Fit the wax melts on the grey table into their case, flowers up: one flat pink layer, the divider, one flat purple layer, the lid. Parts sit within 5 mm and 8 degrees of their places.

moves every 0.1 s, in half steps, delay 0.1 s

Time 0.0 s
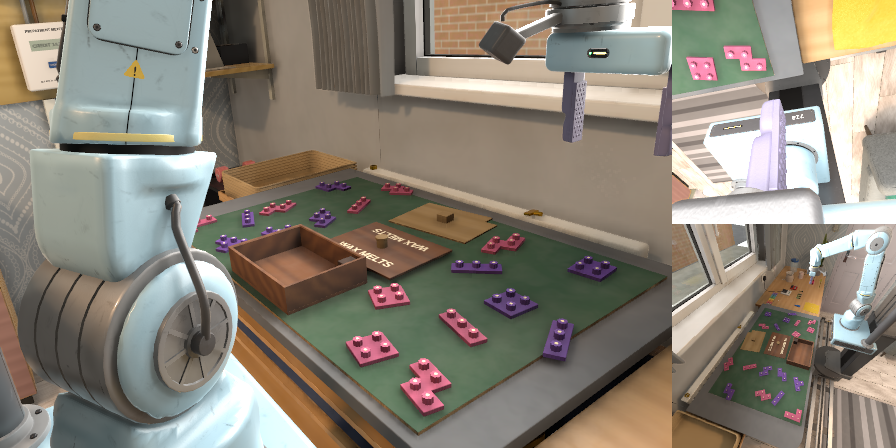C522 R560533374500600499557499418072e487450353

hold
B500502500
B500507500
B500515500
B500523500
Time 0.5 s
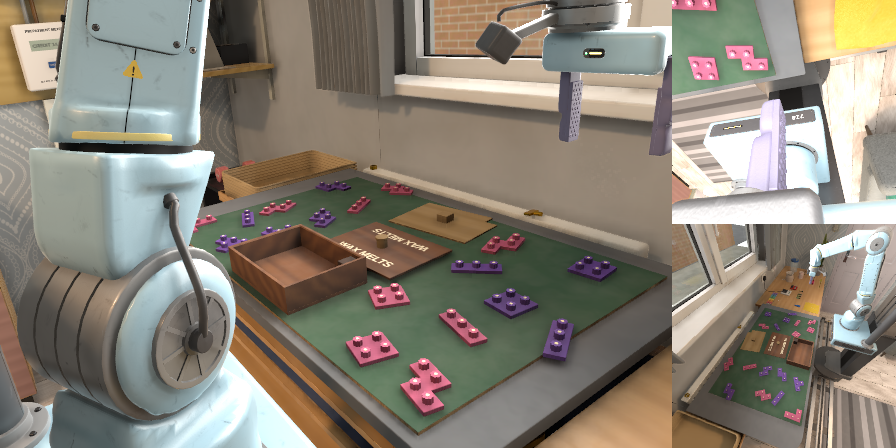C522 R558533376500600499557500418072e486450355

B500530500
B500536499
B500542499
B500549500
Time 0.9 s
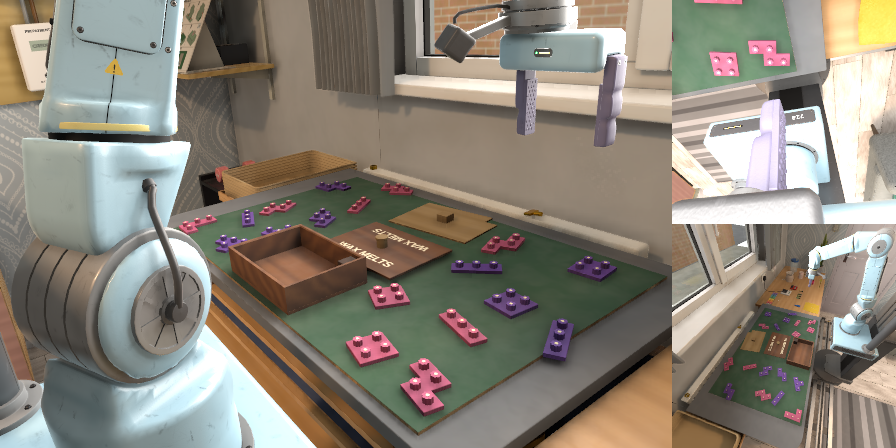C522 R548533391500600499557500418072e477450368

B500554500
B500558499
B499561499
B499564499
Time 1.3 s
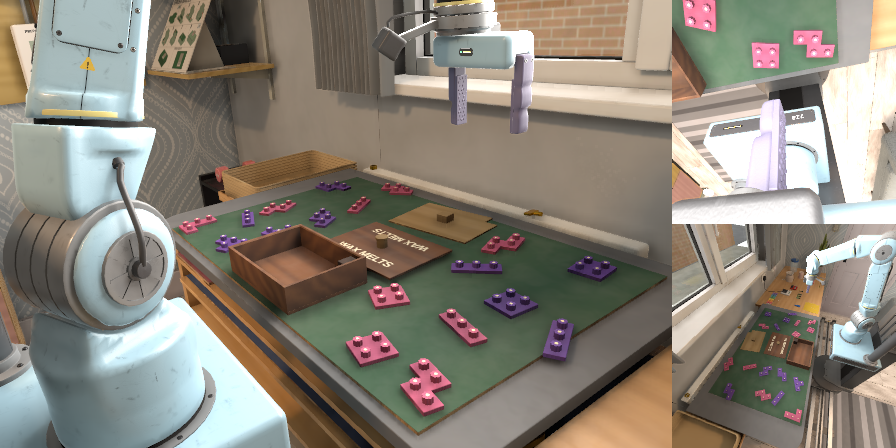C522 R535533408500600499557499418072e462450388

B500568500
B500569500
B500568499
B500569499
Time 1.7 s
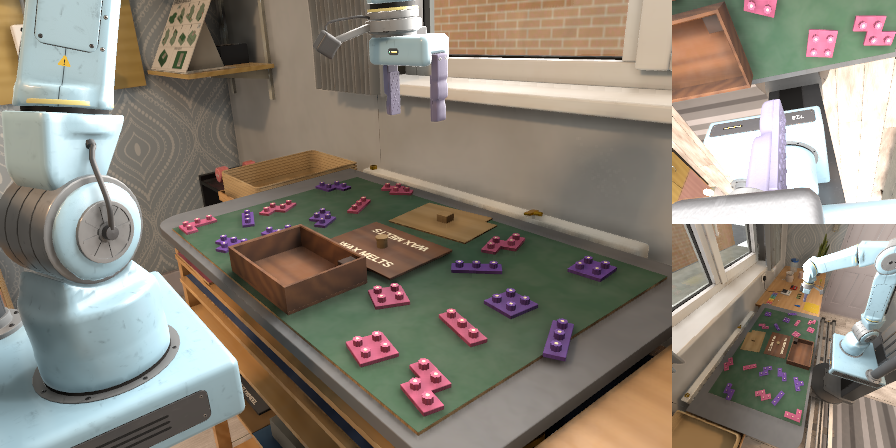C522 R516533436500600499557499418072e445450412

B499568499
B499566499
B500564499
B500561500
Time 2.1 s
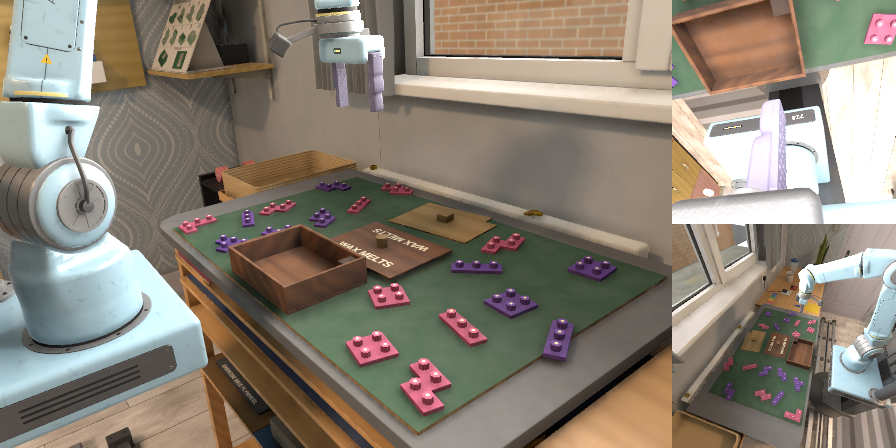C522 R501533456500600499557499418072e429450436

B499558500
B499552500
B500547499
B500541499
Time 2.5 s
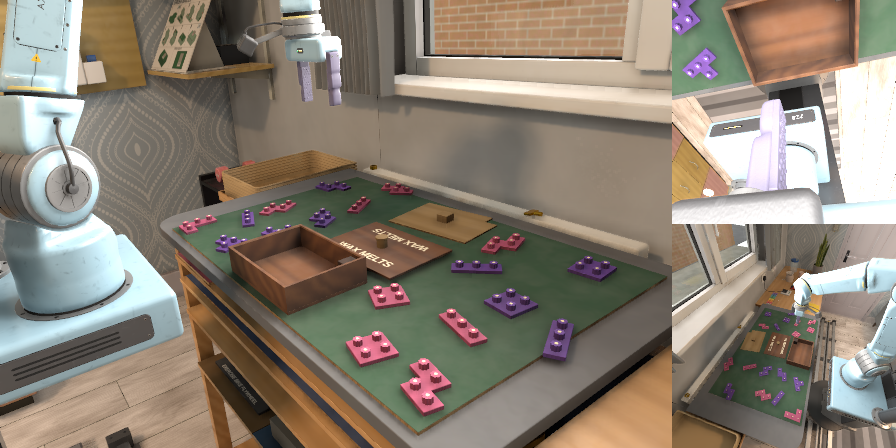C522 R488533475500600499557499418072e415450455

B499535500
B499529500
B500521500
B500514500
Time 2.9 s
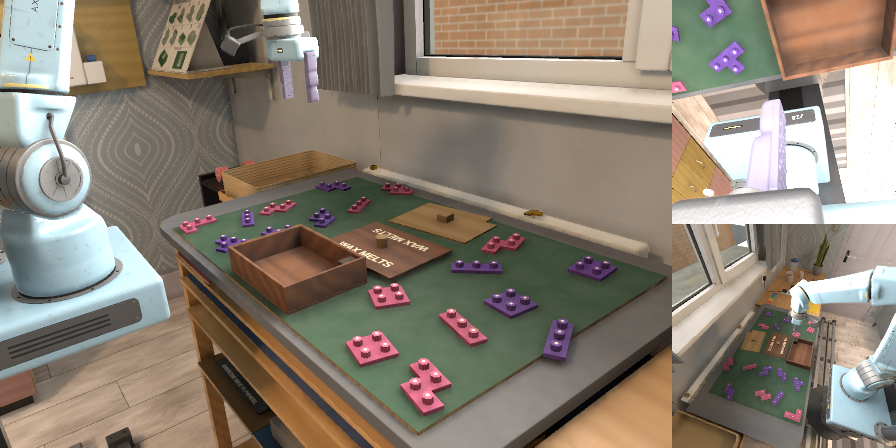C522 R480533486500600499557499418072e407450466

B500507500
hold
hold
hold
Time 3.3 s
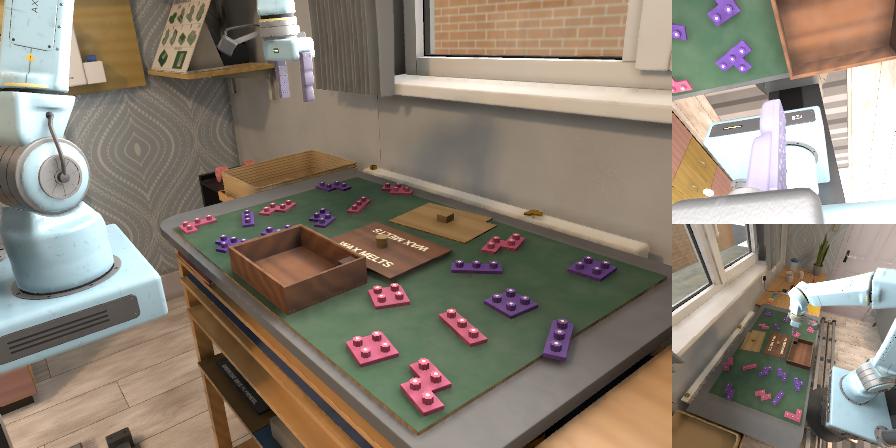C522 R479533487500600499557499418072e406450467

hold
R495492504500500500460
R484486509500500500460
R463498522499500502460
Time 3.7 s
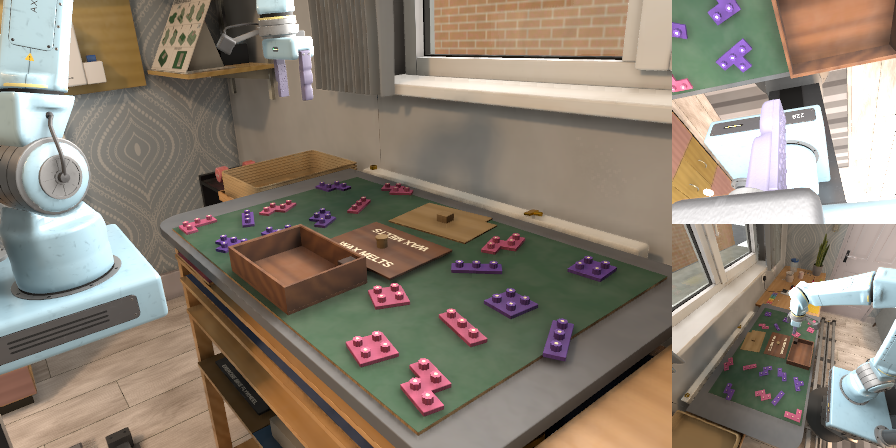C522 R477531489500600499557499417056e405450466

R445522531497500503460
R432542539497500503500
R425552542497500505500
R425558542
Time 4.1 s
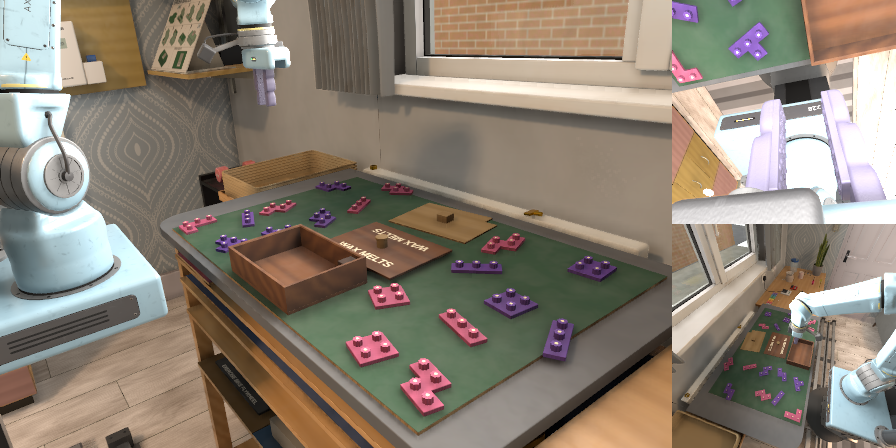C522 R464539496497600497556499417023e401449465

R425562543497500505500
R425564543
R429566542497500503500
R429566540497500505500
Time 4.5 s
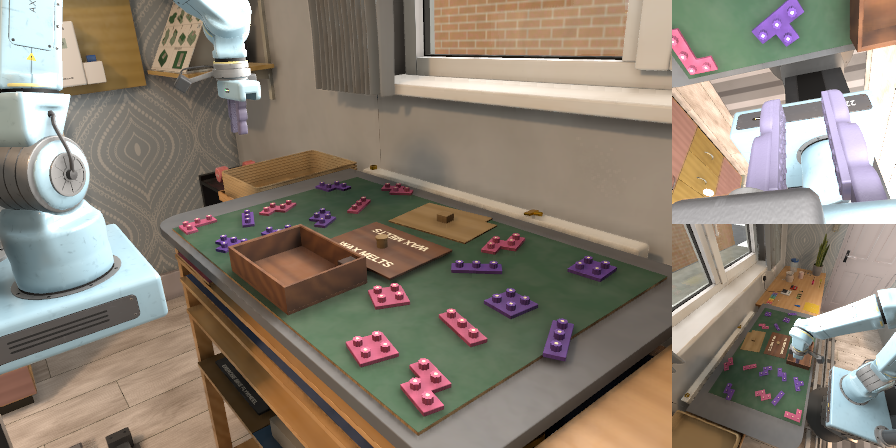C522 R448553505495600495556499417022e399450470

R431568540
R432568539499500504500e490518557
R432570539
R432572539497500503500
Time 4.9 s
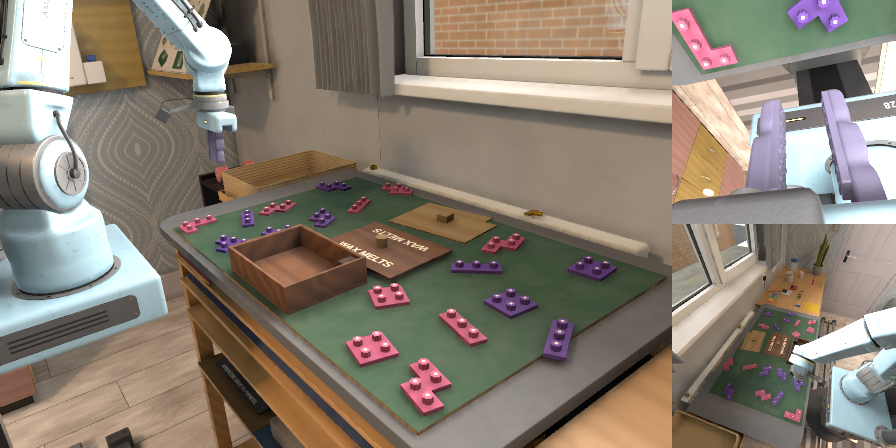C522 R431570514492599493556499417022e397454483

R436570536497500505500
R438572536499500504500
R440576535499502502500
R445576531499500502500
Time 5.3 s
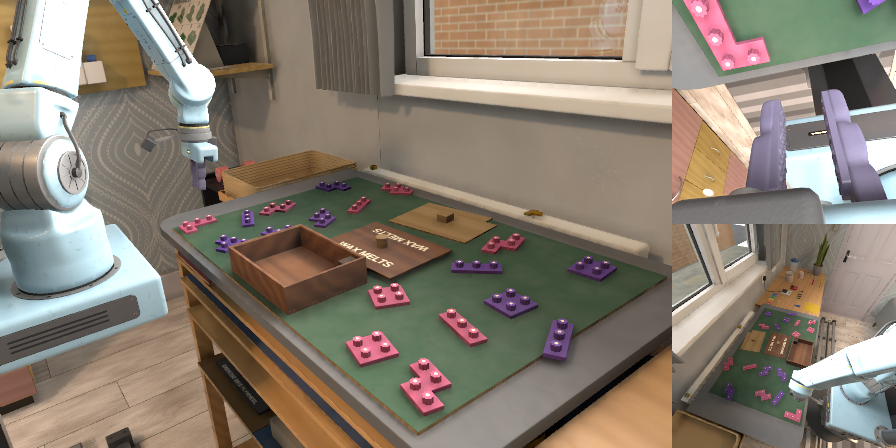C522 R419584521489599492556499417023e396461498

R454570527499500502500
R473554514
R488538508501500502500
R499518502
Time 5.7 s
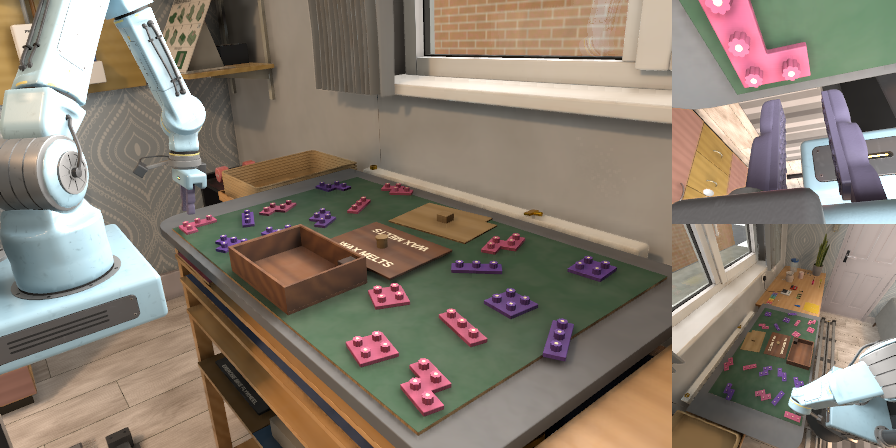C522 R412597525488599491556499417023e398469509

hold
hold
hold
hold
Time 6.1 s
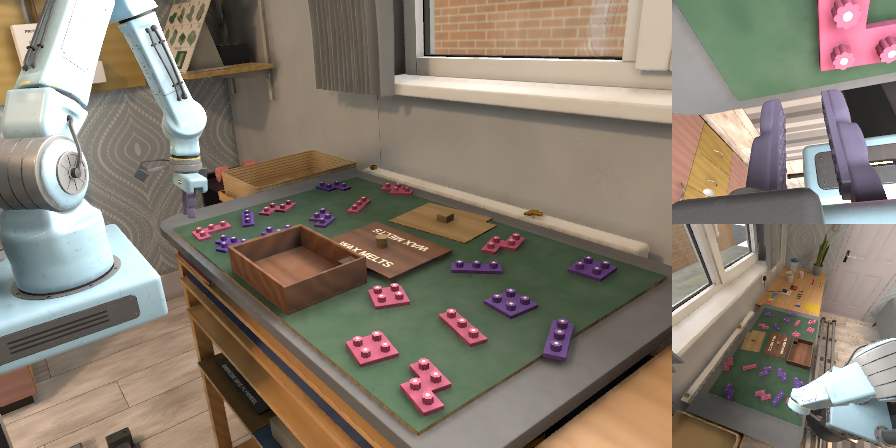C522 R412598525488599491556499417023e399470509

R504484501
R515468502
R539466505500502500500
R559474503500504500500
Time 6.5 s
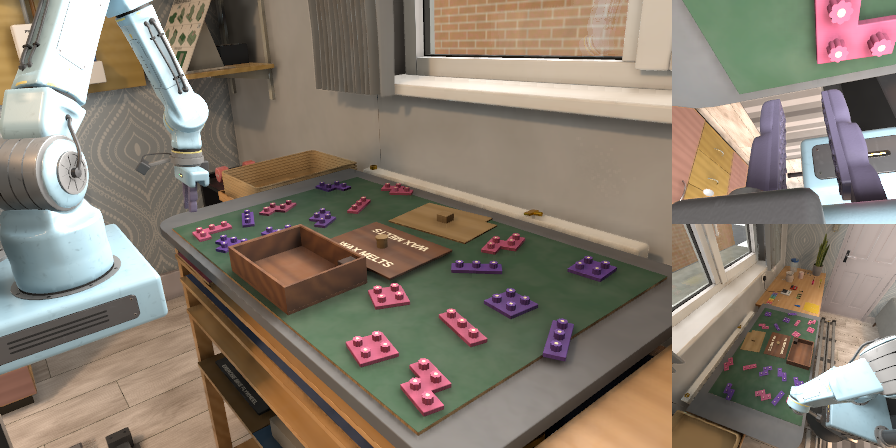C522 R418592526488599491555499417022e399467506

R555492488500504500500
R533510465499504498500
R501528449499504498500
R481538443500504500500
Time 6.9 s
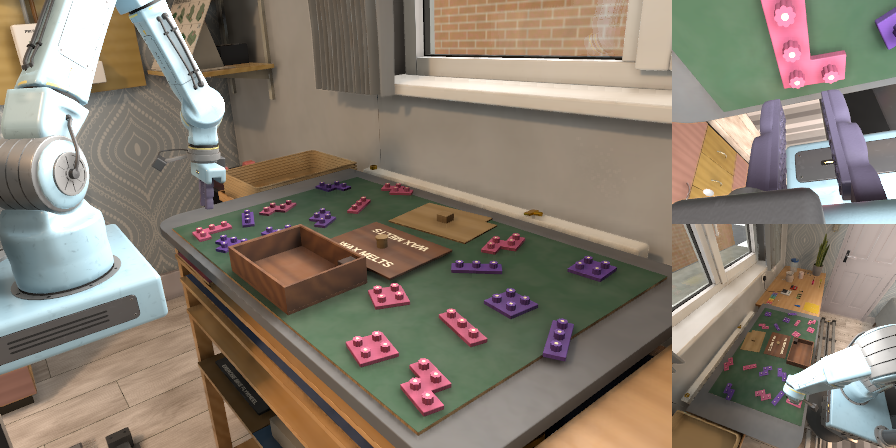C522 R423594519488599491553499415022e405467504

R481536458
R487528477500502500500
R493516492
hold
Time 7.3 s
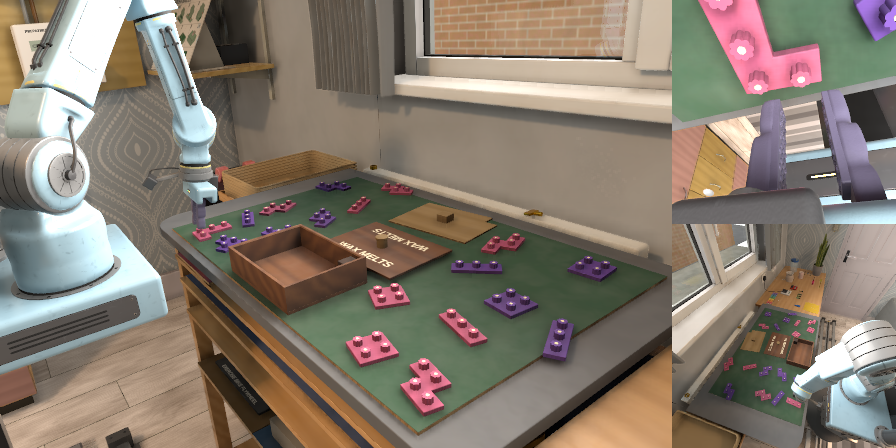C522 R420600513488599492551499414023e410469505

hold
R500500500
R500500500500500500496
R504504501
R509508502
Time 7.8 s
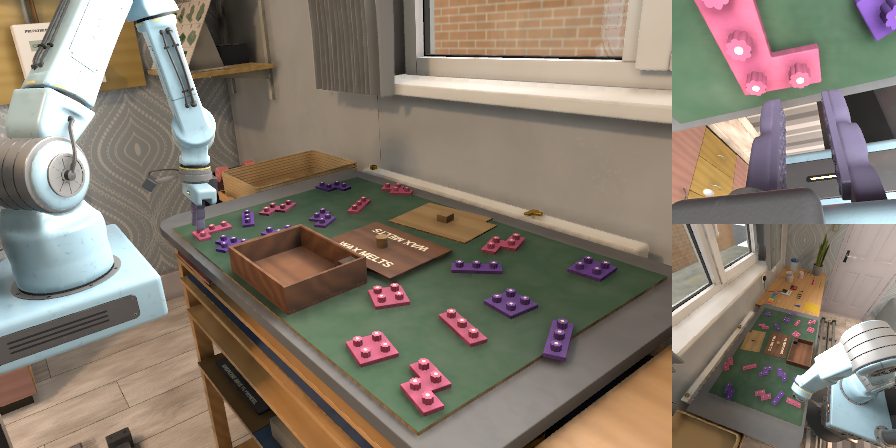C522 R420600513488599492551499414019e411470505

R511510501
R508510500
R504510501
R502512499
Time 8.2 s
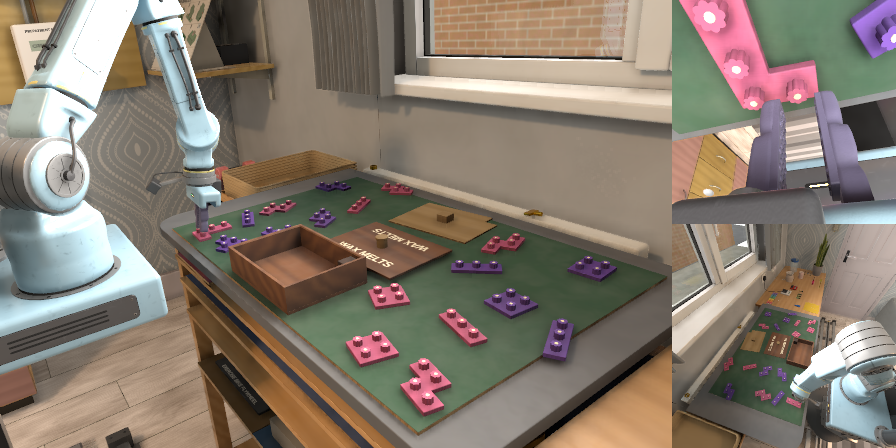C522 R422602513487599492552499414019e413472507

R500512500
R500510500
R500506500
hold
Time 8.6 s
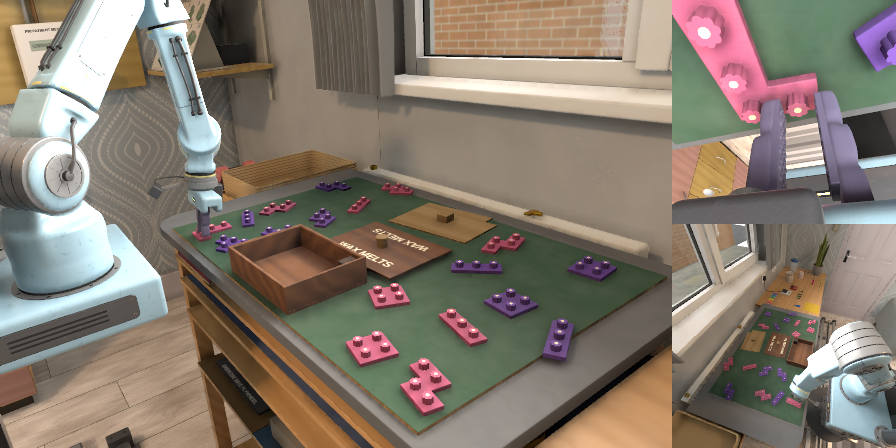C522 R422605513487599492551499414019e415473508

hold
R500500500500500500492
hold
hold
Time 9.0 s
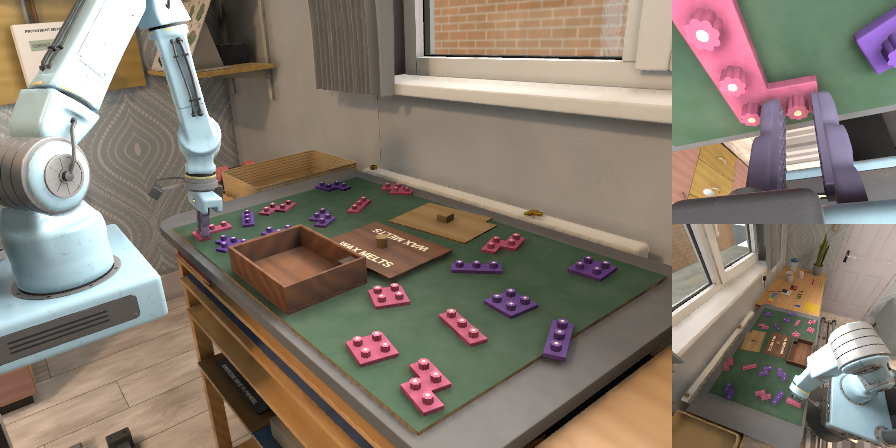C522 R422605513487599492551499414013e415473508

hold
R500498500
R506486500500500500497
R518470499
R543458496
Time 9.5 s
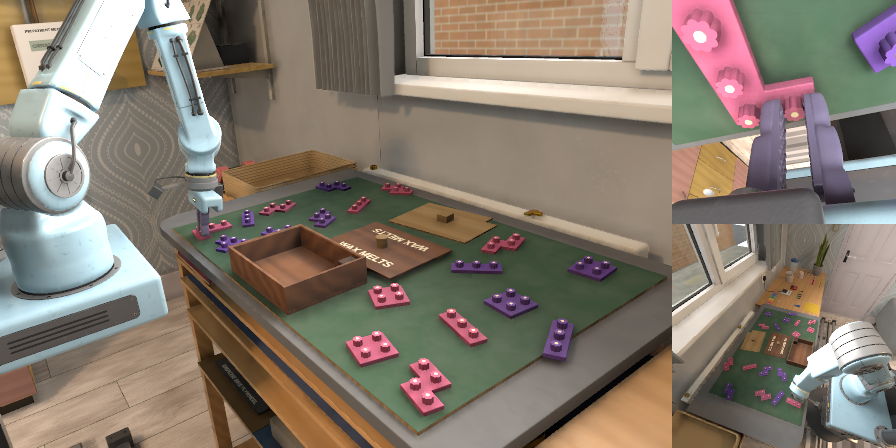C522 R423602513487599492551499414012e413471506

R566454490500498500500e492476473
R582454481
R589456475500498500500
R587460463500498500500
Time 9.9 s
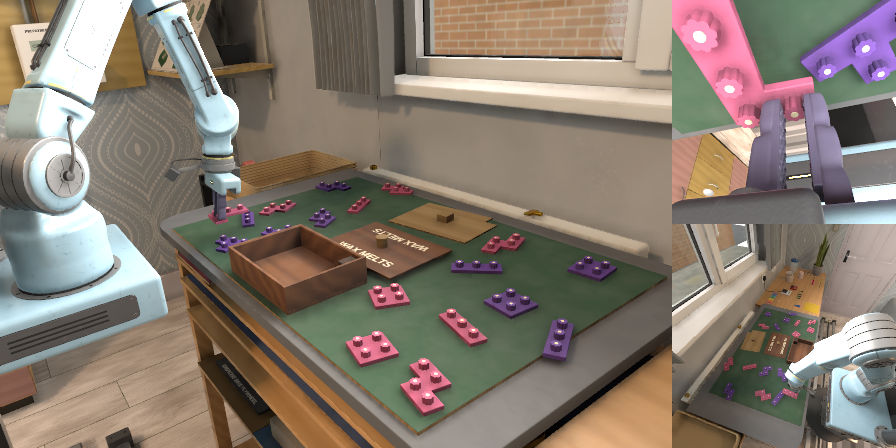C522 R441592509487599492553499415012e415467499

R584462452500496500500
R573468438
R563472427500496500500
R546476411500496500500
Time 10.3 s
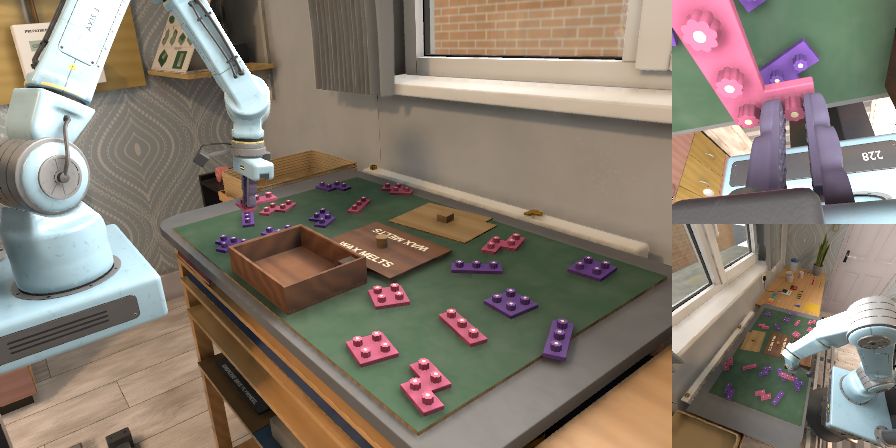C522 R455585499487599491554500416012e422464489

R527484404500496500500
R512494400
R499506400499498498500
R490520411499498498500
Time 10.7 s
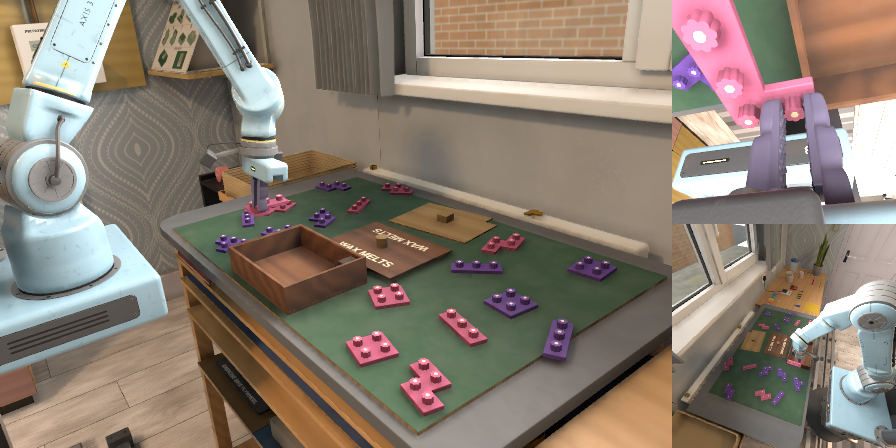C522 R461582478487599492556500417012e426460478

R488532424500498500500
R491536455
R496532480
R499518496
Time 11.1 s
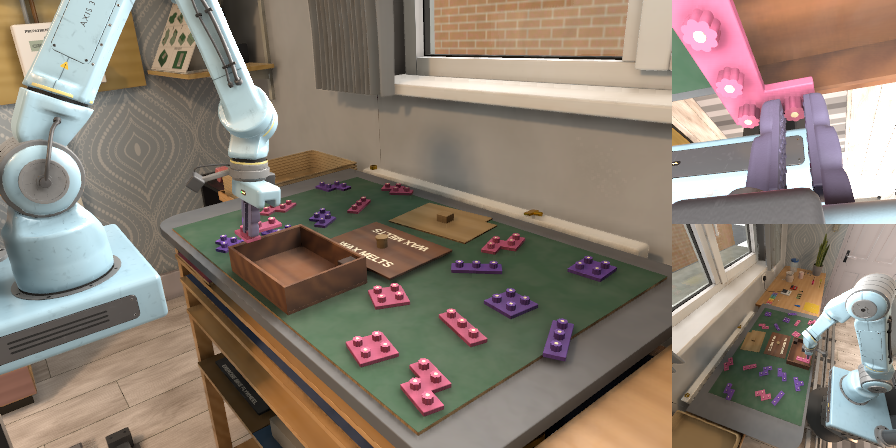C522 R458589464487599492557501418012e434463474

hold
hold
hold
R500514500498496499500
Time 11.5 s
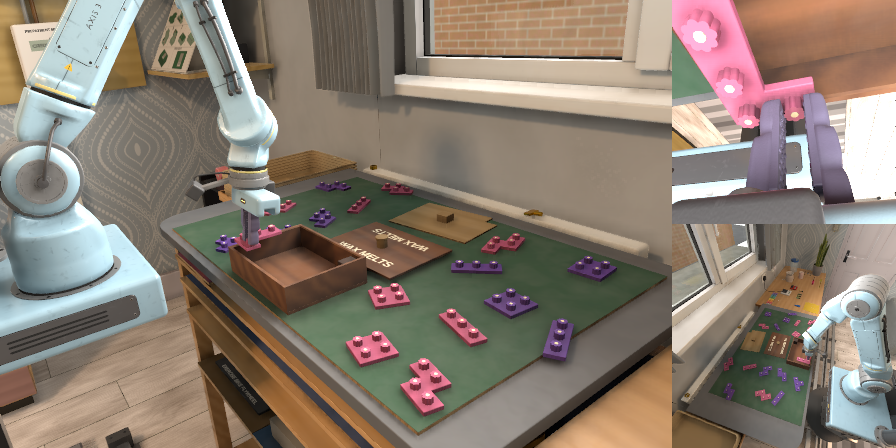C522 R458590464487599491557500418012e435463474

R498528501497494497500
R499542502498496499500
R500546500
R500540500
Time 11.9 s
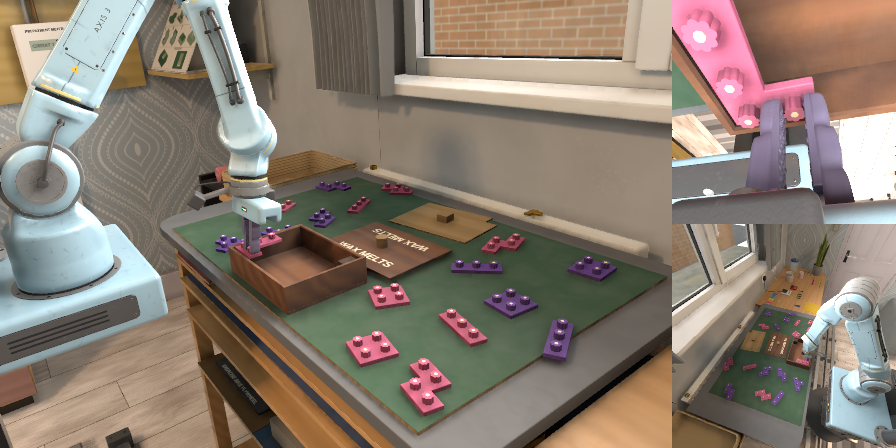C522 R458598464489599489560498420012e442469476

R500530500
R494518500
R492508500
R494504500
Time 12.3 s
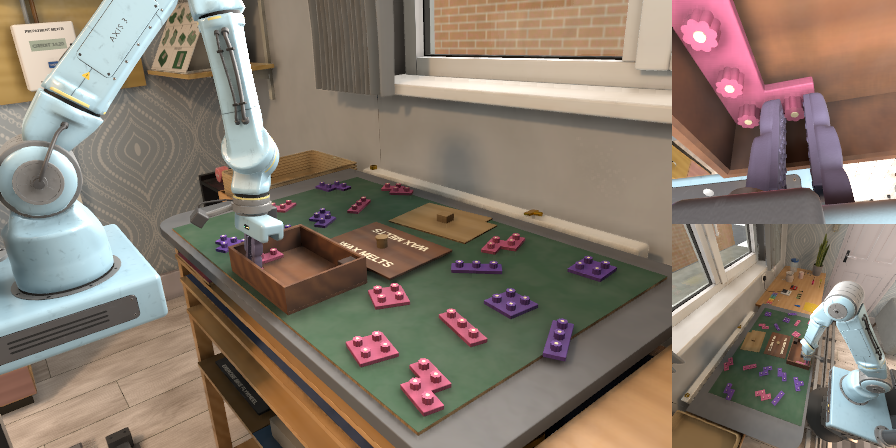C522 R457603464489599489560498420012e446472476

R498504501
hold
hold
R498500501500500500505
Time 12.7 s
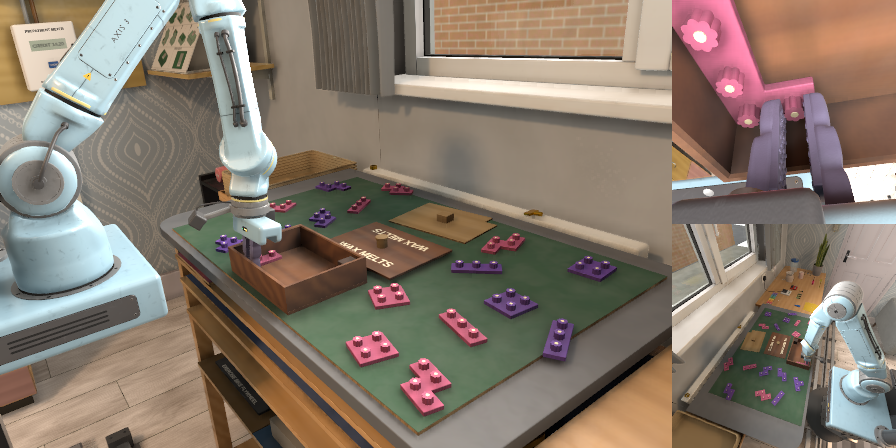C522 R457603464489599489560498420012e447472476

hold
hold
hold
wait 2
R501494502
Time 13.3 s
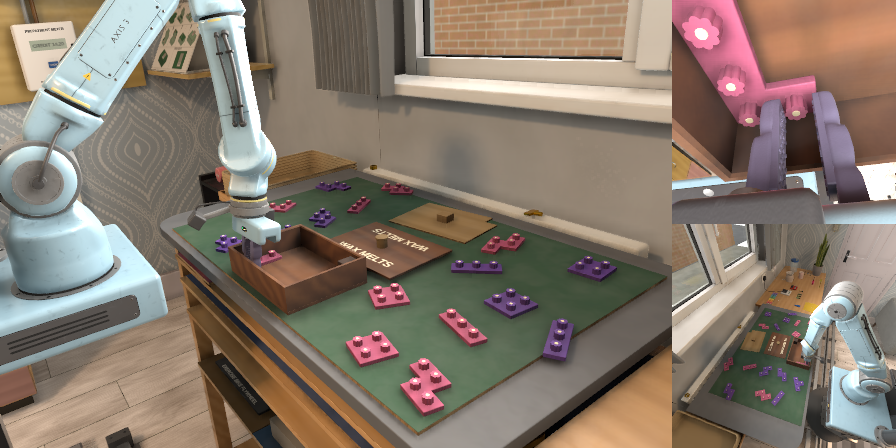C522 R457603464489599489560498420017e447472476

R501476504
R504456507500502500500
R516440524500508500500
R528436546501516498500e433468528
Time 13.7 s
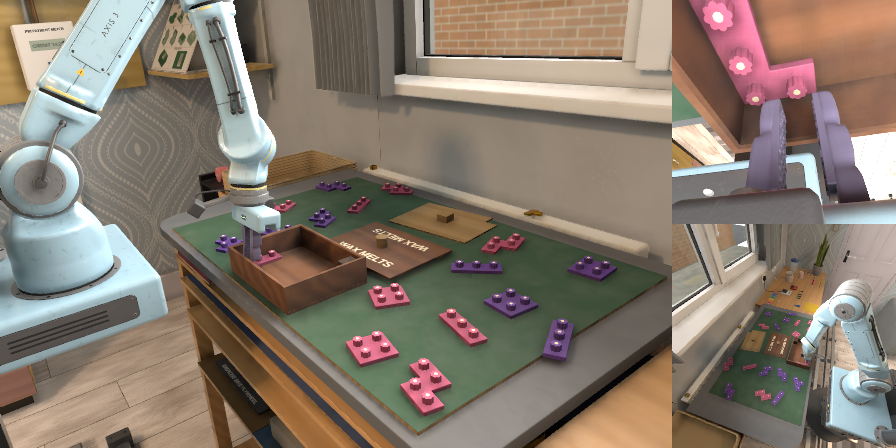C522 R458595467489599490558498418017e438466478

R541446565501522498500e446482535
R548460577501526498500e467498537
R552474582503528497500e483510541
R553482586503530497500e494518543
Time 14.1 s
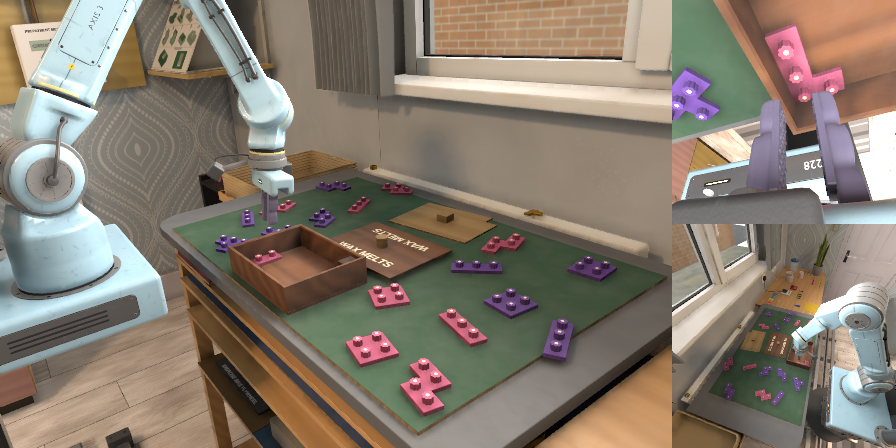C522 R468585483490599493541498409017e429465486

R555490586501530498500e501526546
R555496586501530498500e506532548
R553502586503530495500e507536550
R556504588503530495500
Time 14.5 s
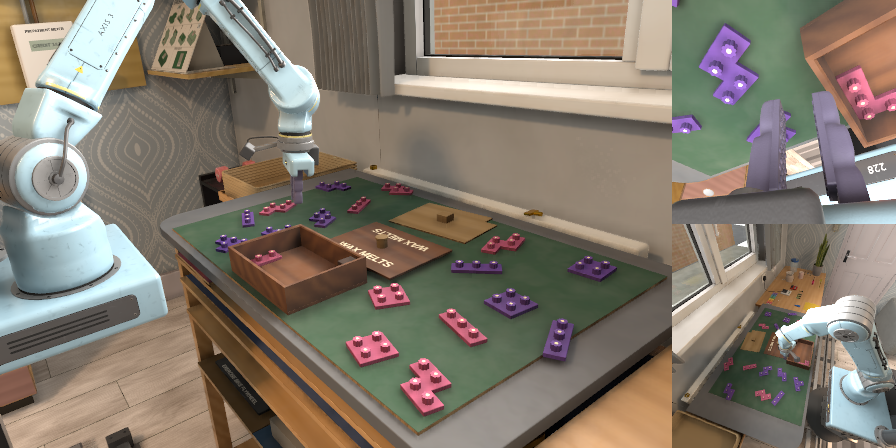C522 R480584502492600496520498402017e430472496

R555506586501530496500
R555510586501530496500
R553514586501528496500
R556516588501528496500
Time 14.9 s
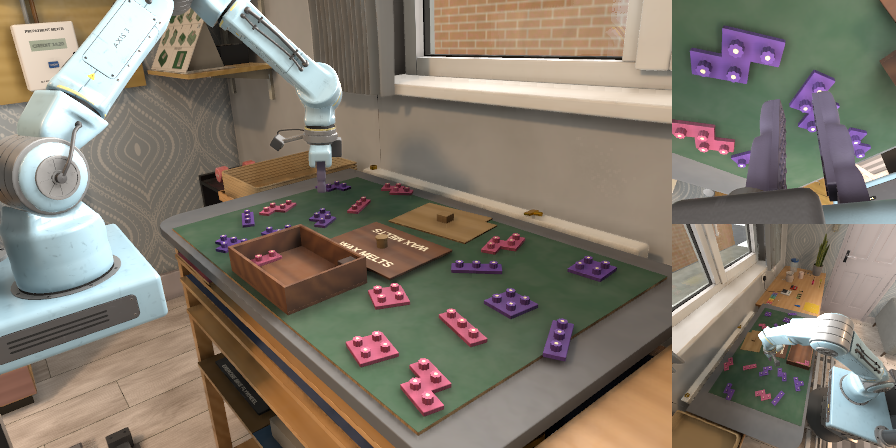C522 R493586523495600498495498400017e433483507

R555518586501530496500
R553522584501530496500
R553526584501528496500
R551532581501528496500
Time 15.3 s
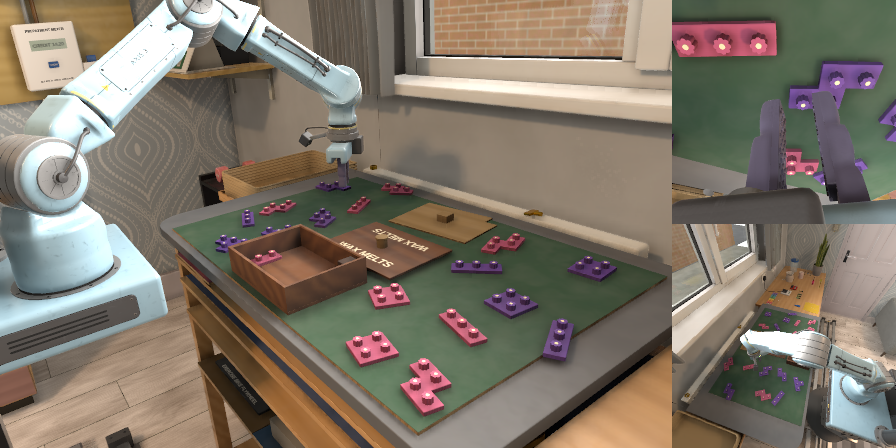C522 R503591539497600499476498403017e438498517

R547536572501526496500
R541538559501520496500
R526536536501512498500
R513530515499506498500
